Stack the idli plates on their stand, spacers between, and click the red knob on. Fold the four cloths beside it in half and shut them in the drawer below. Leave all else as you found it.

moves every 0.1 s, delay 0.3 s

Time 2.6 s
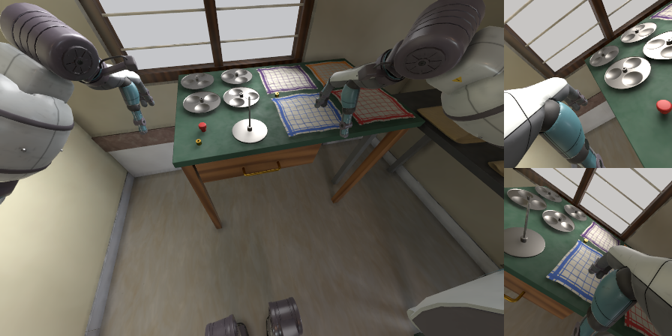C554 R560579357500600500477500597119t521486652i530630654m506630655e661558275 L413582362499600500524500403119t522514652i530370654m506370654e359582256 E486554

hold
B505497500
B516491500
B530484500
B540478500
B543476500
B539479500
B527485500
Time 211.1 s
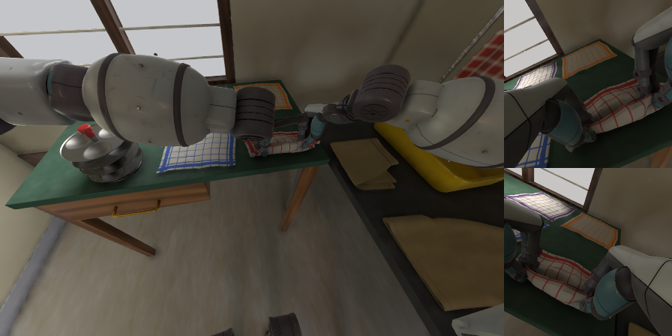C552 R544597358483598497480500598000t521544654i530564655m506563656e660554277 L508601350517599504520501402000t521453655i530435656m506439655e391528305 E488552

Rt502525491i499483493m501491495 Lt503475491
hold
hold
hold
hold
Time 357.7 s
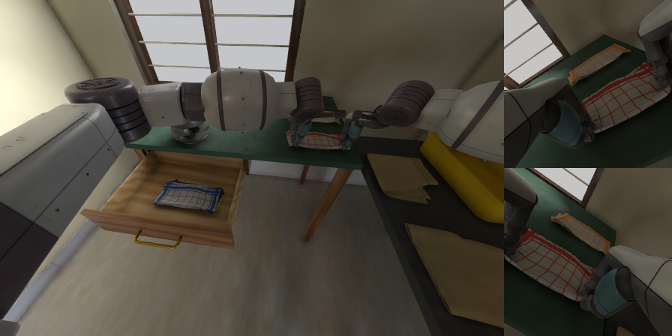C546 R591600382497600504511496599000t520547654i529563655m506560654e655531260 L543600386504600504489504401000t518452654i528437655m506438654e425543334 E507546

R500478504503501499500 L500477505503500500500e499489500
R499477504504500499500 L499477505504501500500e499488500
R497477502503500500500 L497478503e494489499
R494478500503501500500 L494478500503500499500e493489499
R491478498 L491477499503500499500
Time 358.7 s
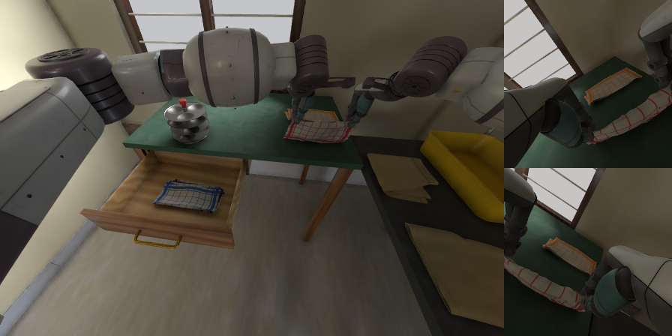C546 R587575384498599515512486598000t520547654i529563655m506560654e656524258 L540576389506599515488515402000t517452654i528438654m506437654e420530334 E507546

R489488496 L490488496
R492492497 L493491497500500500500
R496495498 L495495498
L498498499
R500500500
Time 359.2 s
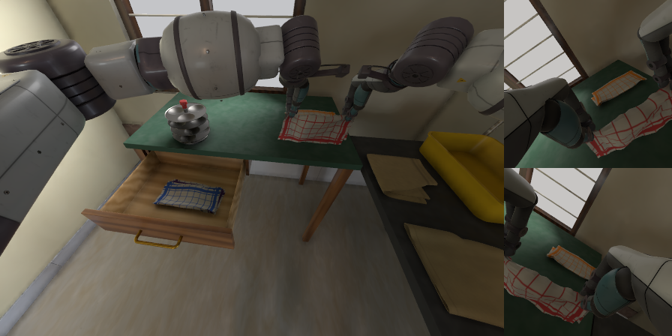C546 R581568381499599517513483598000t520547654i529563655m506560654e655521259 L533568386506599516487517402000t517452654i528439654m506437654e413528332 E507546

hold
hold
hold
hold
hold
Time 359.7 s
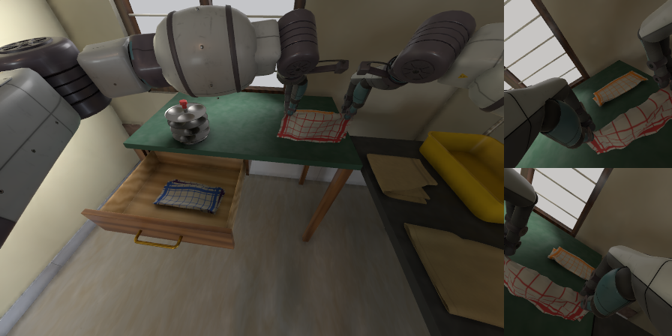C546 R579567380499599517513483598000t520547654i529563655m506560654e655521259 L532567386506599516487517402000t517452654i528439654m506437654e411527331 E507546

hold
hold
hold
R494500498 L494500499
R488500495 L488500496
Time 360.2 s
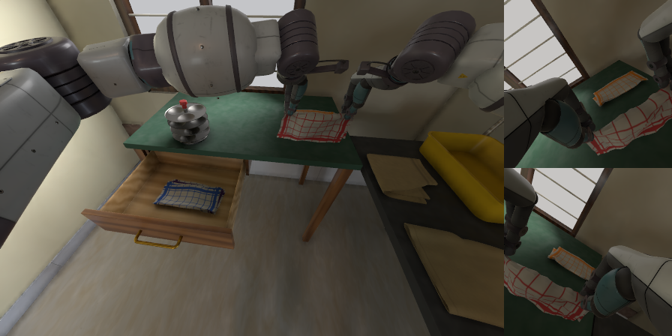C546 R579567380499599517513483598000t520547654i529563655m506560654e655521259 L532567386506599516487517402000t517452654i528439654m506437654e411527331 E507546

R478500492 L479500493e478497493
R471499490 L471500490
R466499489e491493514 L465500488
R463500488e490493516 L463500488
R463500487e488494518 L463500488
R462500487e487493519 L463499487500499500500
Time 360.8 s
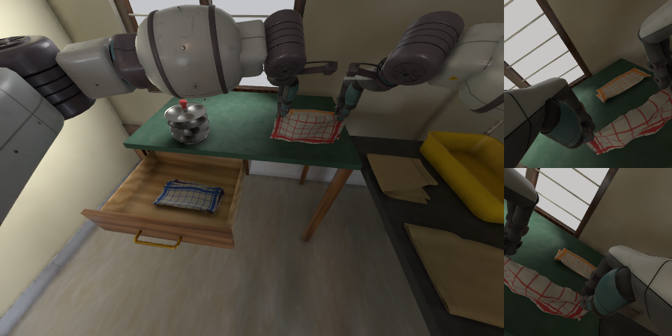C546 R571567377499599517513483598000t520547654i529563655m506560654e653520263 L524567383506598516487517402000t517452654i528439654m506437654e403526329 E507546

R463500487e486495520 L463501487
R463500487e484495521 L463501488
R462500487500499500500e483494521 L463500488
R463500488e482493521 L463500487
R463499488e480492522 L463499487
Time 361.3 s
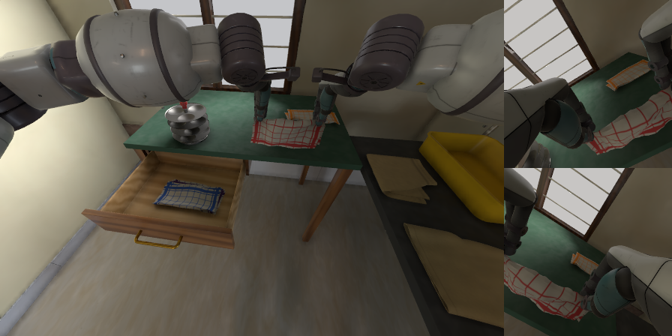C546 R551567371499598517513483598000t520547654i529563655m506560654e646517273 L504567376506598517488518402000t517452654i528439654m506437654e384528320 E507546

R463500487 L463501487
R463500488 L463501488
R463501488 L463501489e469500470
R462502490 L462501491
R461502492 L462502492500500500500
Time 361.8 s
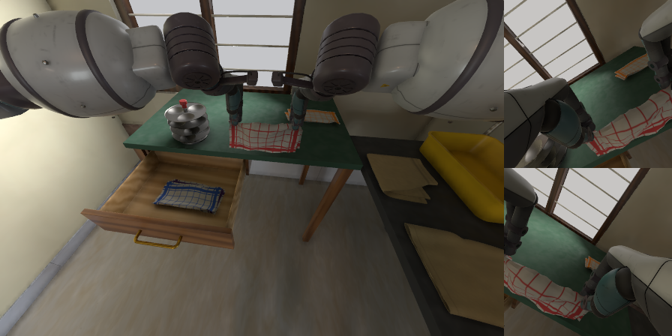C546 R531566364499598518512483598000t520547654i529563655m506560654e636513284 L484567369506598517488518402000t517452654i528439654m506437654e365529306 E507546

R461503494501500500500 L461504495501500500500
R461504496502500500500e466496524 L461504497
R461505497502500500500e465495523 L461504498502500500500e475503463
R462505498502500499500 L461505499502500499500e476502461
R461504498502500500500 L461505500502500499500
